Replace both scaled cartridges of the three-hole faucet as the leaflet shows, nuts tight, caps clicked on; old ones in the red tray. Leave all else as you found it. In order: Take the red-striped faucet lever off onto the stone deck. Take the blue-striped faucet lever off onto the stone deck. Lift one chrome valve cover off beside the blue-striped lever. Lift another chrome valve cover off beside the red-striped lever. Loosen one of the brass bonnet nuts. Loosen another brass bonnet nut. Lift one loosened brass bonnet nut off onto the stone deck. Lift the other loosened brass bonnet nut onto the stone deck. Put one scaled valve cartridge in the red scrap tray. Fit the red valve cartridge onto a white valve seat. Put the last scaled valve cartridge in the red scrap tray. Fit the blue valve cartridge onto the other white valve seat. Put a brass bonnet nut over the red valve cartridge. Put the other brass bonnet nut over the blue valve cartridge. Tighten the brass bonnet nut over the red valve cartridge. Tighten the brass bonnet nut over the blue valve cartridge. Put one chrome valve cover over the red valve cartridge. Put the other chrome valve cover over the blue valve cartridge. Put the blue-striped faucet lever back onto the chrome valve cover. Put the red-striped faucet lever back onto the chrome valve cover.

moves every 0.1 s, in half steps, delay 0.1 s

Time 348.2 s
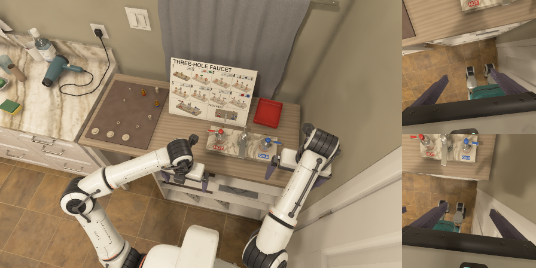C560 R571699318500600500596500473128e537665260 L485720323500600500596500473128e416669298

hold
B500500503
B500500511
B500500522
B500500532
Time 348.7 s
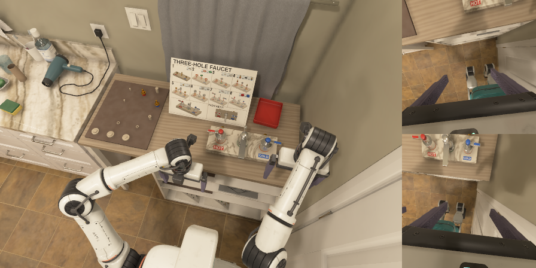C560 R568699321500600500597500476128e536665261 L482720323500600500597500477128e414669295

R497500501 B500500542
L498500499 B500500551
B500500559
B500500566
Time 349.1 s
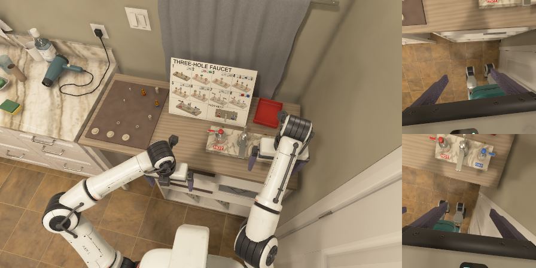C560 R553699332500600500600500491128e531665268 L467720320500600500600500492128e404669283

R499500502 B500500571
B500500574
B500500576
L498500499 B500500578
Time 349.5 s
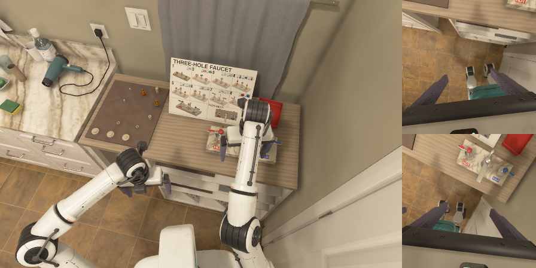C560 R528699343500600500599500514128e521665276 L448720313500600500599500514128e395669262

B500500577
B500500574
B500500570
B500500564
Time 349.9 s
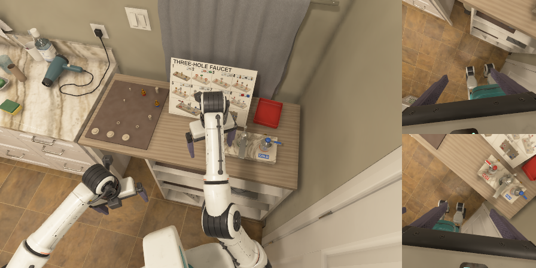C560 R501699349500600500593500536128e509665282 L430720301500600500593500537128e390669239

B500500557
L502500501 B500500550
B500500541
R503500499 B500500531
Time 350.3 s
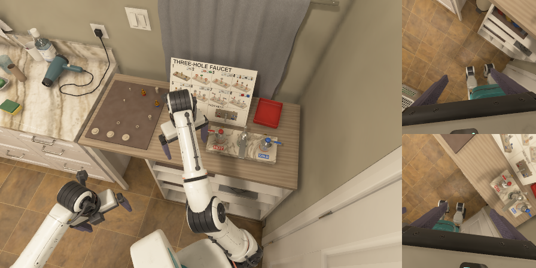C560 R482699349500600500586500550128e501665285 L419720291500600500586500551128e390669224

B500500521
B500500510
R502500501 L501500503
hold
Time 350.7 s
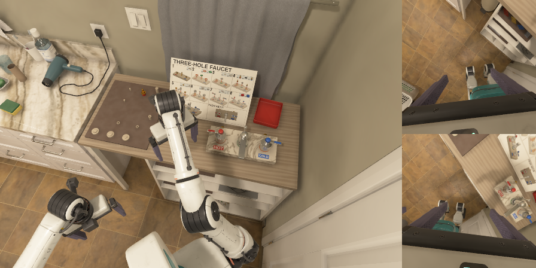C560 R478699349500600500584500554128e499665285 L417720288500600500584500554128e390669220

hold
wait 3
R501500503
R499498506500502504500
R498496512501504507500e498502508
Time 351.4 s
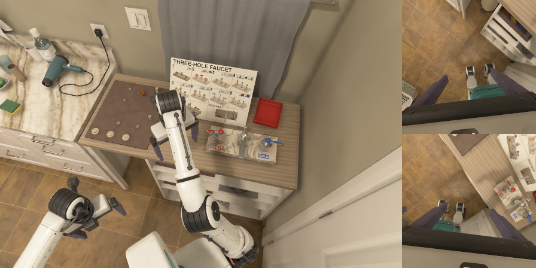C560 R478699349500600500584500553128e499665285 L417720288500600500584500554128e390669220

R497494517501506510500e495504509
R495492520503506511500e496504511
R495490525504506514500e498504515
R498488529505508516500e499504518
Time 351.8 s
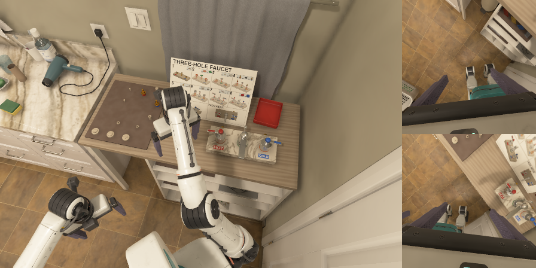C560 R477698353492600501586507550128e499665288 L417720288500600500584500554128e390669220

R498484533505510516500e498506520
R497480537507510516500e496508523
R497478542511508518500e496508523
R496474544513508519500e496510523
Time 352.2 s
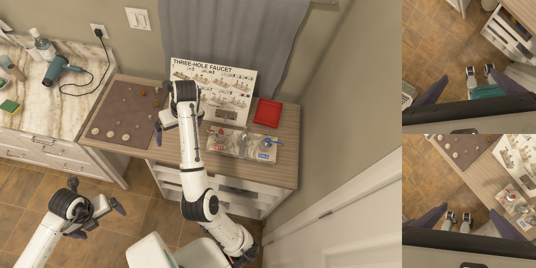C560 R477694361480598507588515544128e498667293 L417720288500600500584500554128e390669220

R497470546513510519500e497510526
R498468549515508518500e496510528
R498466549516506516500e494512527
R496464548519506515500e493514528
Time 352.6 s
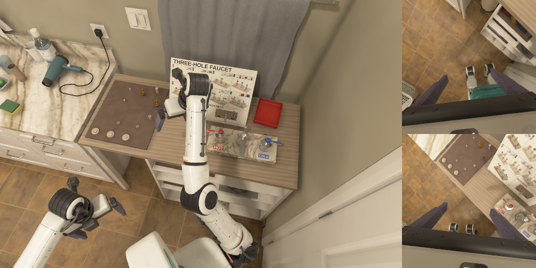C560 R476687372467593519588523541128e498670300 L417720288500600500584500554128e390669220

R494462547520504513500e493518528
R492462546522502510500e493518528
R487464543523500508500e493518526
R483466539522498506500e492520527
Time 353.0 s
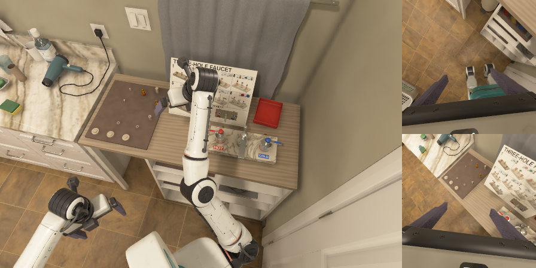C560 R475679382460585533587524542128e496673306 L417720288500600500584500554128e390669220

R479470534522496501500e492522527
R473476531522494498500e492524527
R465484526521492496500e489524528
R460492521517490494500e490524526
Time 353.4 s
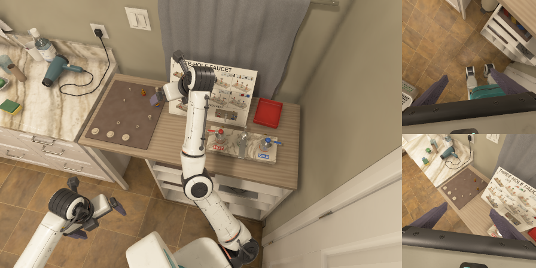C560 R470672389459579545586516549128e495679312 L417720288500600500584500554128e390669220

R457500519516486493500e491524525
R454512516513486489500e491526525
R450522511510486487500e491528525
R448532510508484486500e492528523
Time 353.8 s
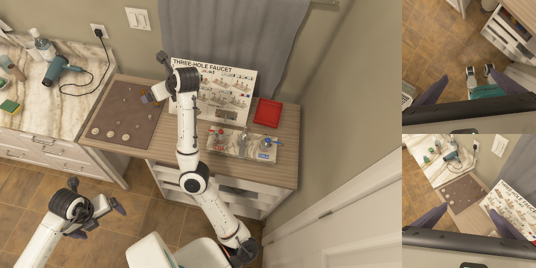C560 R460674393461577550581503558128e493684318 L417720288500600500584500554128e390669220

R451540509505484487500e491528520
R453550506502484485500e491528520
R454556504500484484500e491528520
R458560502497486485500e492528518
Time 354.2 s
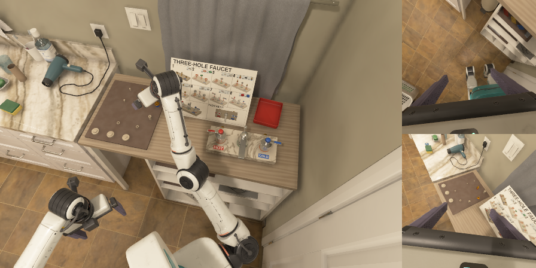C560 R449683394465580548573492567128e492690322 L417720288500600500584500554128e390669220

R464562503496488486500e493526517
R469562501493488487500e496524516
R473562499493488487500e497522514
R479560497492490489500e496522511
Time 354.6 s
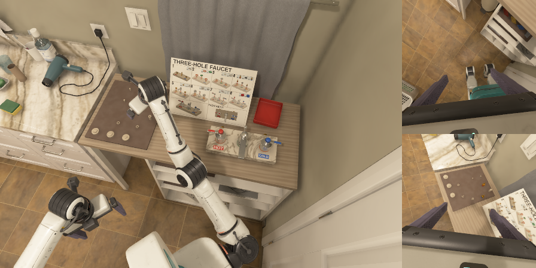C560 R441697395470586542565487574128e490695325 L417720288500600500584500554128e390669220

R480556498491492491500e498520508
R487550499493494492500e497516510
R490544497493494492500e498516508
R492538498495494493500e499514506
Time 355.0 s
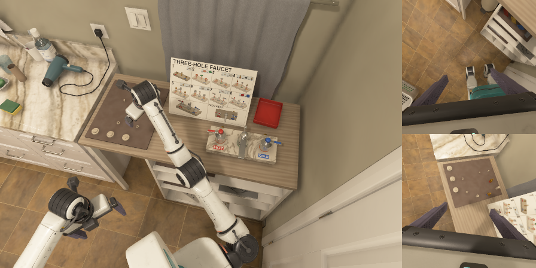C560 R438709394475590535560486579128e490699327 L417720288500600500584500554128e390669220

R494528499496496495500
R497522498497498496500
R498510499
R500504500498500499500
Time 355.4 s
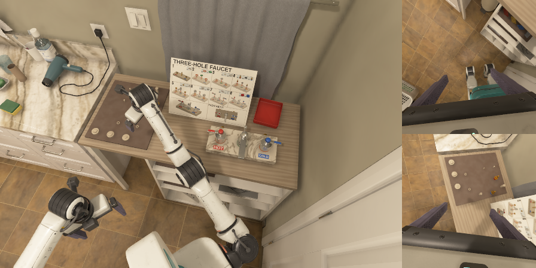C560 R436715394477592533557485581128e489702328 L417720288500600500584500554128e390669220

hold
hold
hold
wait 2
R500496500502500501500
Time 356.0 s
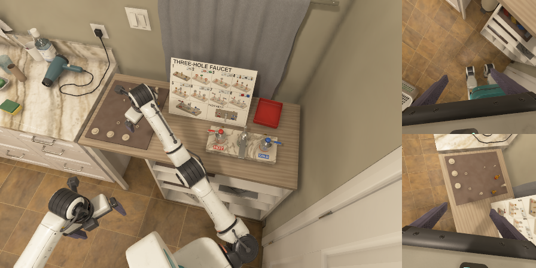C560 R437715394478592532557486581128e489700328 L417720288500600500584500554128e390669220

R499488502503500502500
R497480501505500503500
R498474499507498504500e508496507
R498470499506498506500e514494508
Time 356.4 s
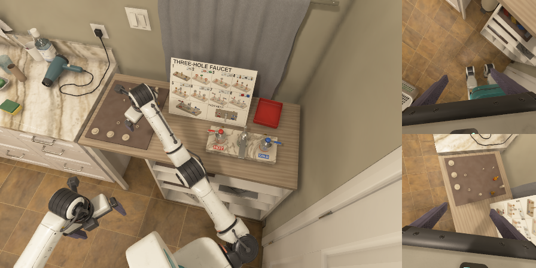C560 R436712394476591535557485581128e490700328 L417720288500600500584500554128e390669220

R498466499506498506500e514490503
R497462496509498505500e512490502
R497460494510498506500e511490504
R495460493509496505500e517488503
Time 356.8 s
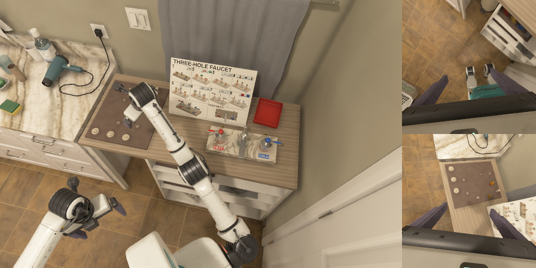C560 R436704393472587540557482580128e493698329 L417720288500600500584500554128e390669220

R495464488510494503500e515486506
R494468483509494500500e518490505
R493476480507492499500e520488505
R493482480505492498500e520486505
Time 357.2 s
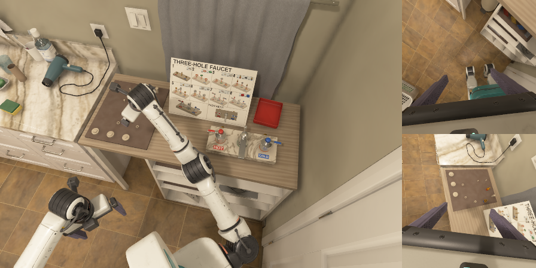C560 R434697390469584545554476581128e497695330 L417720288500600500584500554128e390669220

R496494479502492497500e522488506
R498504476500492496500e525488509
R502516476498494492500e525488505
R507524476494496490500e523486504
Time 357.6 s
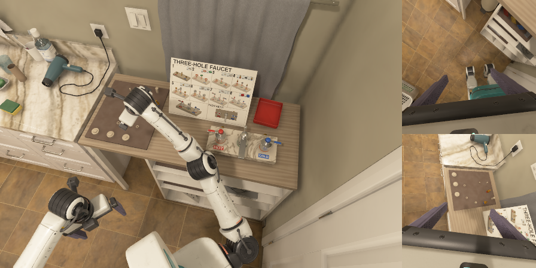C560 R434696385470584545548473583128e502693331 L417720288500600500584500554128e390669220

R509534475491496488500e523488504
R514544478489496487500e525490505
R521552482485500487500e525492505
R526554482482502487500e525490505
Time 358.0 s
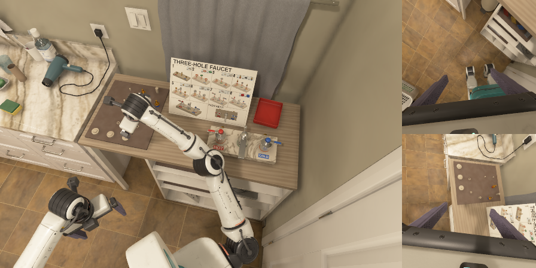C560 R436705380477589539543474586128e507690332 L417720288500600500584500554128e390669220

R531558481480502487500e525492505
R535558483480506487500e523494504
R537556484477508487500e520494502
R538552485476508489500e520494502
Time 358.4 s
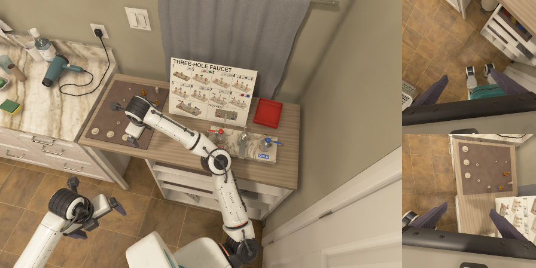C560 R443718377488596526545482588128e513689333 L417720288500600500584500554128e390669220

R538548485480508491500e523496504
R536542486482510492500e519498504
R533536486482510492500e512498502
R529532489483508493500e511496501
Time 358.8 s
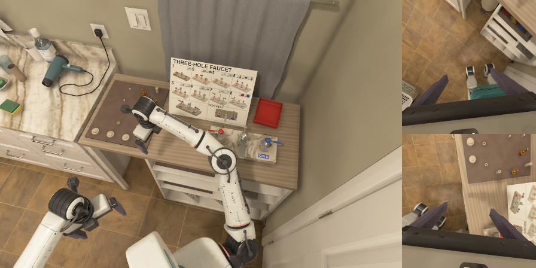C560 R451728373496599511550492586128e517688334 L417720288500600500584500554128e390669220

R524526490487508495500e511498501
R520518493489508496500e509500500
R515512494492504498500e506500501
R508508498496502500500e504500500
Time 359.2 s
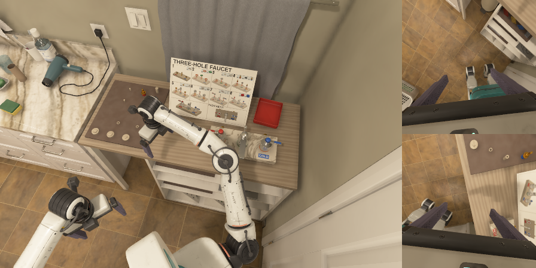C560 R457733371500600501555499584128e519688334 L417720288500600500584500554128e390669220

hold
hold
hold
R500500500500500500460 L504506514500496500460
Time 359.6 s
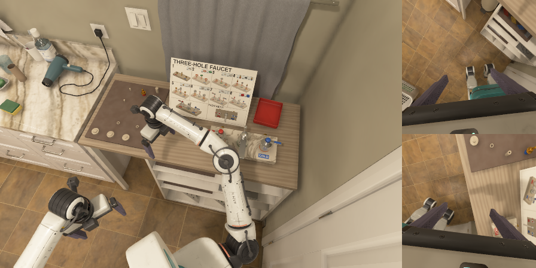C560 R457734371500600500555500583128e519688334 L417720288500600500584500554128e390669220

R500500500500500500460 L507512532500490500460
R500500500500500500460 L516522557500482500460
L522530579500476500460
R500500500500500500460 L524534592500472500460e543502579
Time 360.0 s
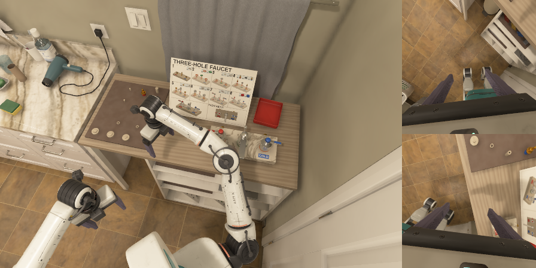C560 R457734371500600500555500583094e519688334 L420724300500600500577500564077e395669231

R500500500500500500460 L524536596500470500473e549508580
R500500500500500500475 L526534593502470501500
L523532586502472501500
L516524566503480499500
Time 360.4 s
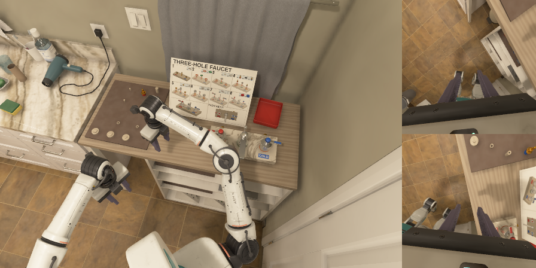C560 R457734371500600500555500583050e519687334 L426732320500600499560501580050e405673249

L511516543503488499500
L505506519
L502502505502498501500
hold
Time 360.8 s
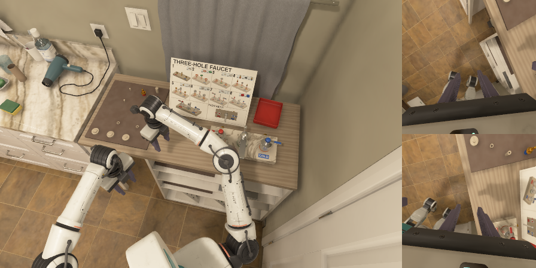C560 R457734371500600500555500583050e519687334 L427734326500600500556500583050e408675254

hold
B503500499
B511500498
B523500496
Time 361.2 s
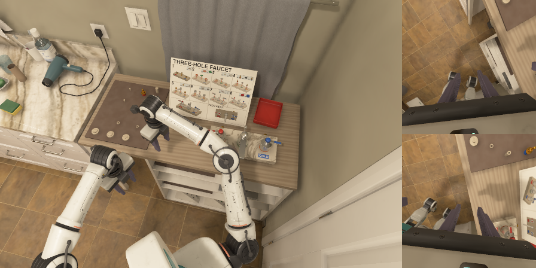C560 R457734372500600500556500583050e519687336 L427734327500600500556500583050e407675255

B535500493
B545500491
B553499489
B559499488
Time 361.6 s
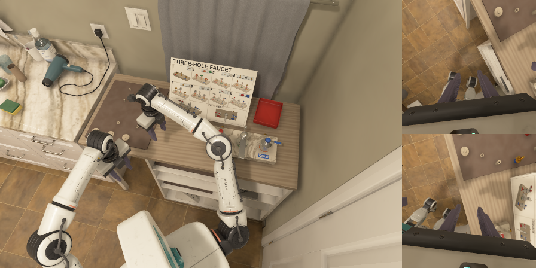C560 R450734389500600500558500582050e512687351 L419734345500600500558500581050e398675273

B563499488
R500502500 B564499488
B562499488
B557500489
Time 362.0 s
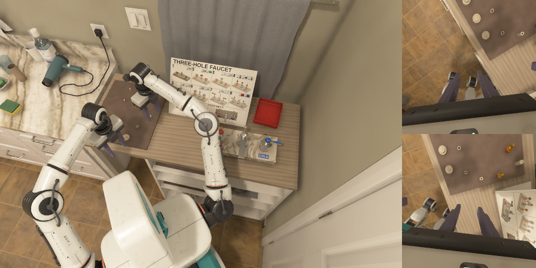C560 R442734415500600500561500579050e502687374 L409734372500600500561500579050e385675301

B551500490
B544500491
B534500493
B523500496
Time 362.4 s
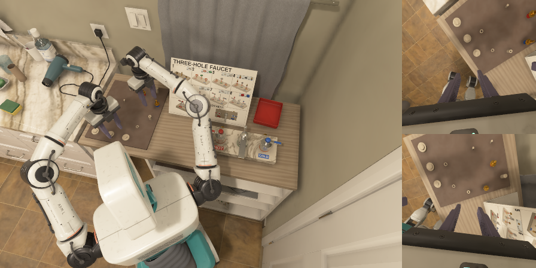C560 R436734433500600500563500578050e495688390 L402734391500600500563500577050e376675321

B510500498
B502500495
B500500485
B503500471
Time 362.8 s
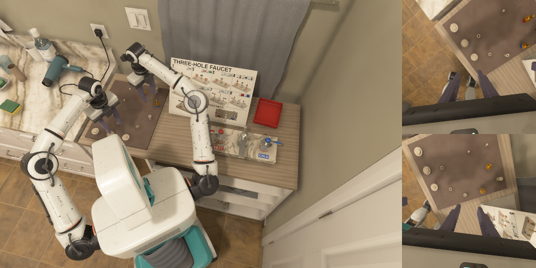C560 R438734435500600500565500576050e496687392 L403734394500600500565500576050e376675325

R503502504 B505499458
L502500501 B506499448
R504500500 B506500439
L502500501 B507500432
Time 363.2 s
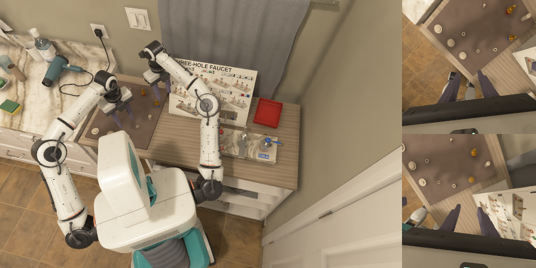C560 R460734439500600500576500565050e511688386 L419734403500600500576500565050e381675339

B507500428
B507500427
B507499428
B507499432
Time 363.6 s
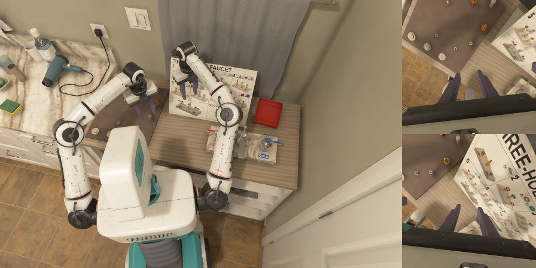C560 R492734436500600500588500547050e529688374 L444734411500600500588500547050e393675357

B506500439
B505500448
B504500458
B503500470
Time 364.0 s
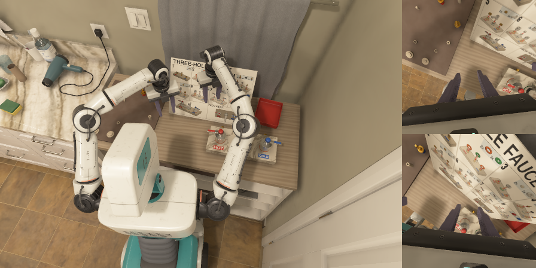C560 R514734431500600500595500532050e541688363 L463734413500600500595500531050e403675368

R497500501 L498500499 B502500483
L496500500
R497500501 B500500499
B500500498
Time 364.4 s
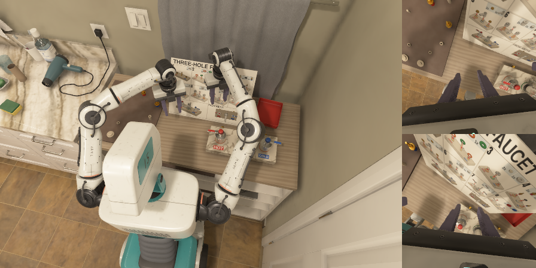C560 R518734429500600500596500529050e542688361 L466734413500600500596500528050e405675370

B500500496
B500500494
B501500493
B501500491
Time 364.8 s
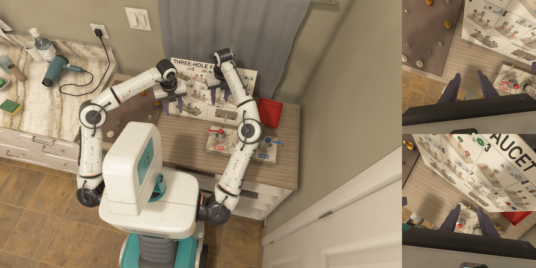C560 R520734428500600500596500527050e543688360 L468734413500600500596500527050e406675371

B501500490
B501500489
B501500488
B502500487
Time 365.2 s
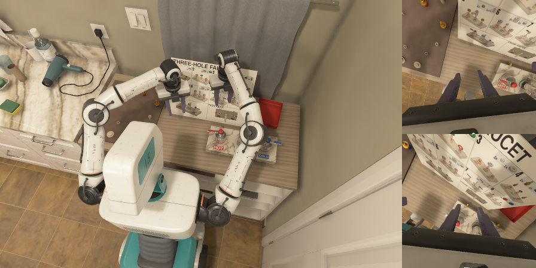C560 R524734426500600500597500524050e545688357 L472734413500600500597500524050e409675373

B502500486
B501500485
B501500484
B502500484
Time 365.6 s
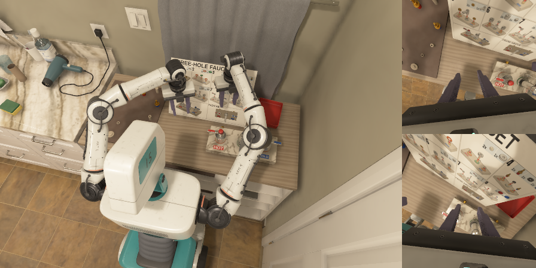C560 R530734424500600500598500519050e548688353 L477734413500600500598500519050e412675376

B502500483
B502500483
B501500483
B501500483
